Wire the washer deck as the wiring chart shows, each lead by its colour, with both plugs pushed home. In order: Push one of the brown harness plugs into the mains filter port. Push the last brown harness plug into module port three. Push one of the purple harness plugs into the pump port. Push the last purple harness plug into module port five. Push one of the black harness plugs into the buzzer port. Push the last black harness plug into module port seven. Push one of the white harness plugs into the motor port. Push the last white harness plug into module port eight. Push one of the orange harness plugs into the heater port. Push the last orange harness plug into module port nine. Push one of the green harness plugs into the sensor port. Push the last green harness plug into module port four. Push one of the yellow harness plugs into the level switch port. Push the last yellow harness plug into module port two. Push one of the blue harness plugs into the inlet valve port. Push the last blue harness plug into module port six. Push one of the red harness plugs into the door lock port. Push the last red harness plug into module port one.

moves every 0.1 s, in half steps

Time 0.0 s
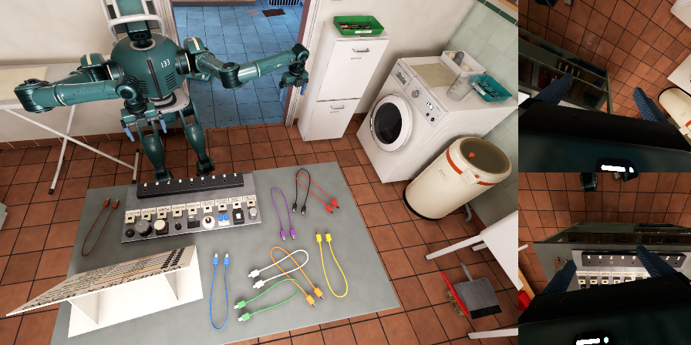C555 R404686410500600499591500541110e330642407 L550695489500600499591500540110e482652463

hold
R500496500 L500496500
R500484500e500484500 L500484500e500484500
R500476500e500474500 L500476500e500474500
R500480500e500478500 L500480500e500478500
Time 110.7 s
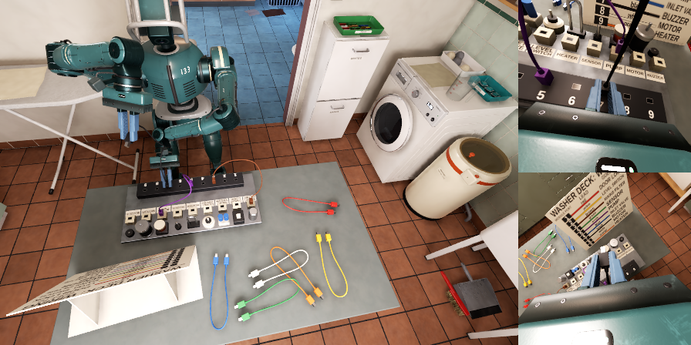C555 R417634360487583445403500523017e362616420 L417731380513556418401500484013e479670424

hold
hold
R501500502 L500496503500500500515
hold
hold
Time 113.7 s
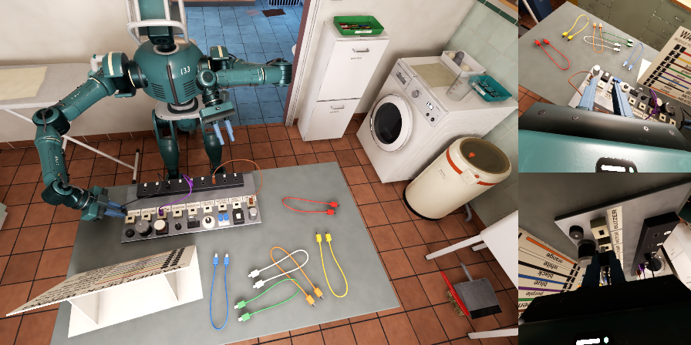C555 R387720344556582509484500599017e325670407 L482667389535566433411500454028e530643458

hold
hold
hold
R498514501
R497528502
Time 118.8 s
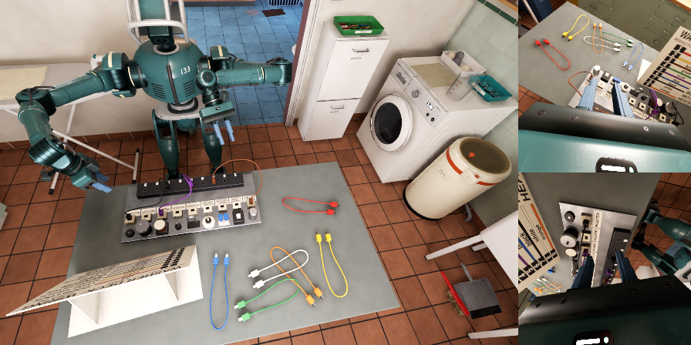C555 R379692358524597509443506582040e322651411 L482667389535566433411500454028e530642458

R495472531470446530500
R497470527470446527500
R501470524469446525500
R503468525467446522500e487472519
R506466525464446522500
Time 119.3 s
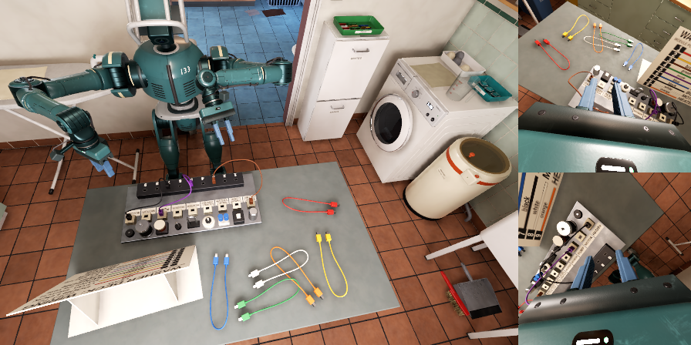C555 R379683365499599485409506541040e319644415 L482667389535566433411500454028e530642458

R507466527461448518500
R511472525468456514500
R509480518476466508500
R505488511486480505500
R502494506494492502500
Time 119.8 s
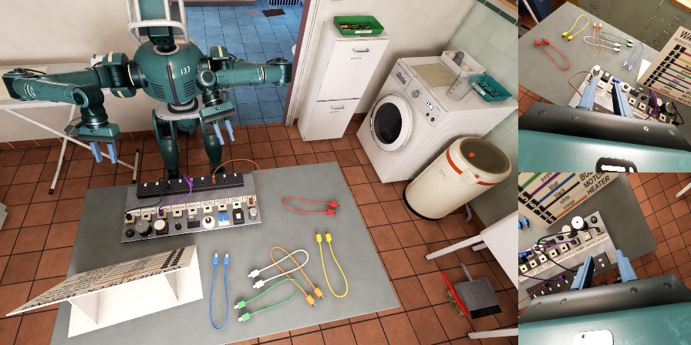C555 R381677371498591459400500506040e314642420 L482667389535566433411500454028e530642458

hold
hold
hold
B501501501
B502503502
B503506504
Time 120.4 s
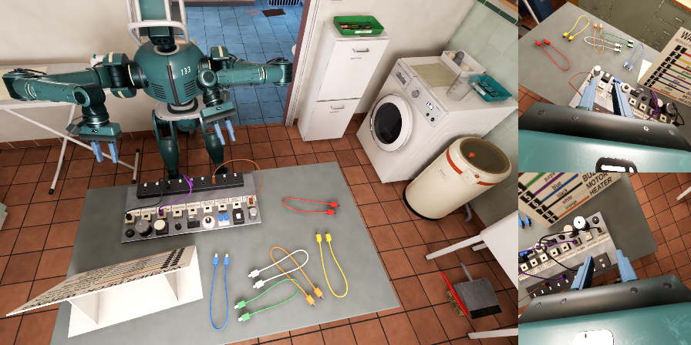C555 R383676371498591458400500504040e314642420 L483667389535566433411500454028e531642458

B505510507
B507513510
B509516512
B511519514
B512522516
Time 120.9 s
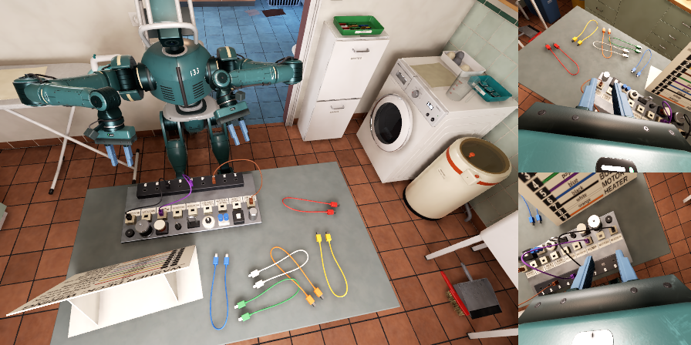C555 R397676367500591458400500500040e326642414 L497667389538566435414500450028e540642461

B514524518
B515527520
B516529521
B517532523
B518533525
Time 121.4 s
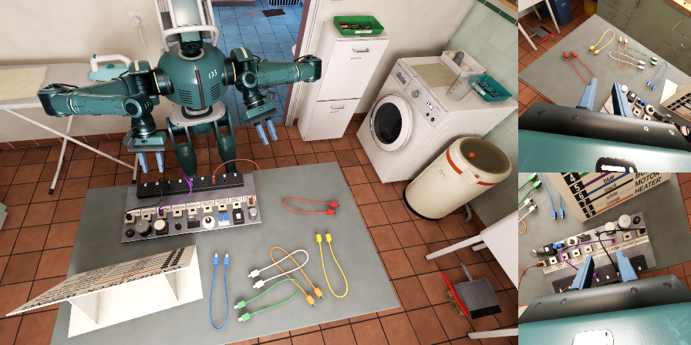C555 R425676362504591458400500492040e349642403 L523667392543566438418500443028e560642466

B519535526
B520537527
B521538528
B521539528
B521539529
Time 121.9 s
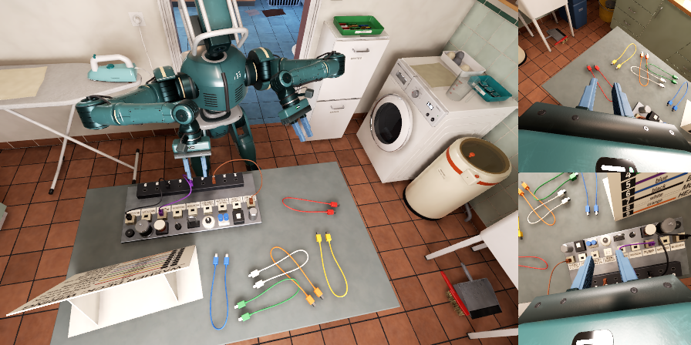C555 R462676358508591459402500482040e382642391 L556667398549566443424500435028e584642476

B521540529
R500500500 B522540529
B522540529
B522540529
B521539529
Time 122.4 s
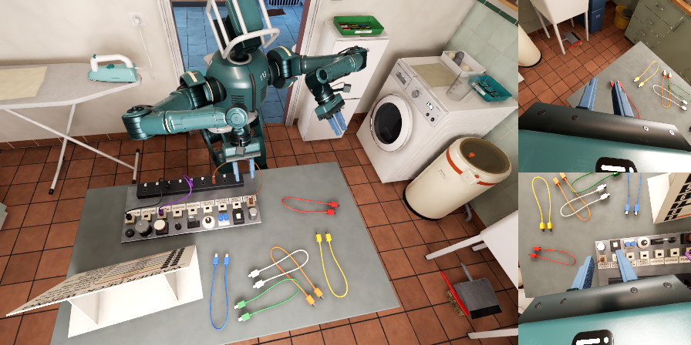C555 R498677358512591459404500472040e418642382 L587667407555566448431500428028e610642488

B520538528
B520537527
B519535526
B518533525
B517531523
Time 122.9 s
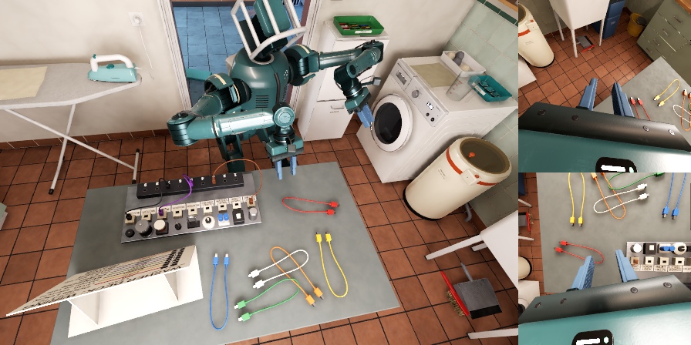C555 R537676362516591461408500462040e452642378 L620667421560566454439500420028e632642503

B516530521
B515527520
B514524518
B512521516
B510519514
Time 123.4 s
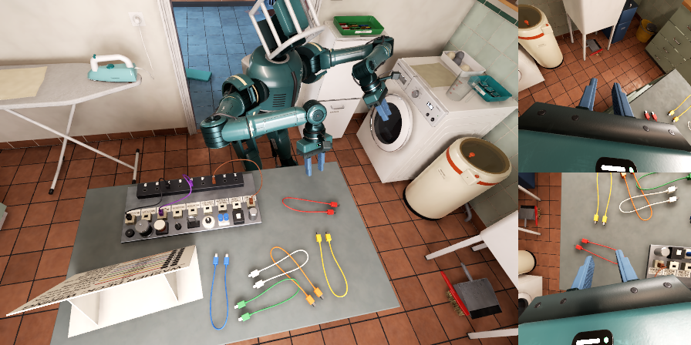C555 R561677367519591462410500455040e476642377 L640667431563566458445500417028e647642514

B509516512
B508513509
B506510507
B503506505
B501503503
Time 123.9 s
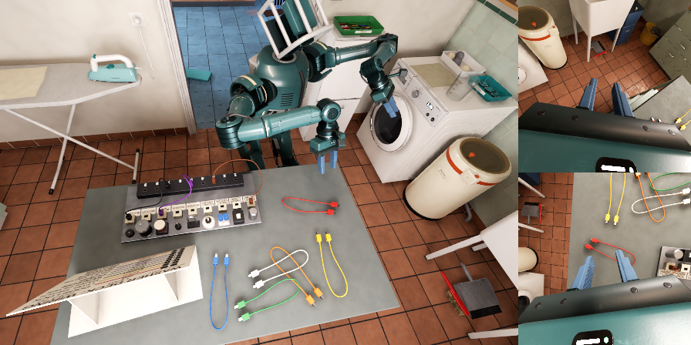C555 R571676369520591463412500453040e487642377 L648667436564566460447500415028e653642520

hold
hold
hold
hold
R491510484502510499500
R480520465502522496500
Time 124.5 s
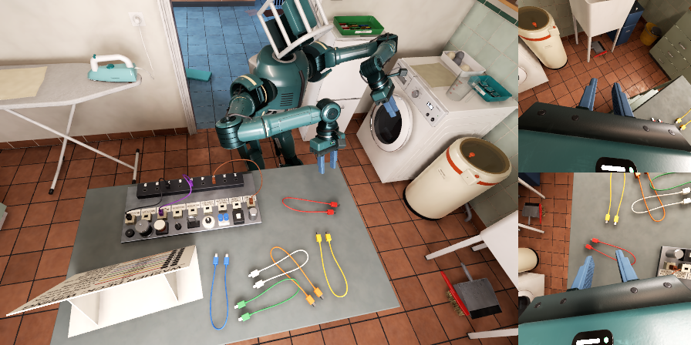C555 R570677368519591463411501455040e487642377 L648667436564566460448500415028e653642520

R463536440502536493500
R452548421500546493500
R448554409494552495500
R447556405486552498500
R447558405478550504500e490518497
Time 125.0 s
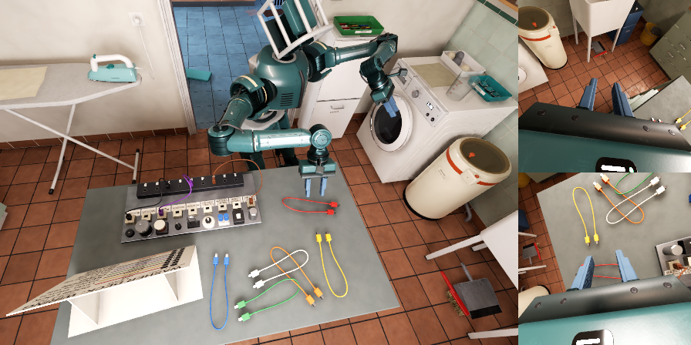C555 R558690347507588454400505495040e480650375 L648667436564566460447500415028e654642520

R446558406473548510500
R445560409471546514500
R443564413470544517500
R441568419473542517500
R440570425476544518500
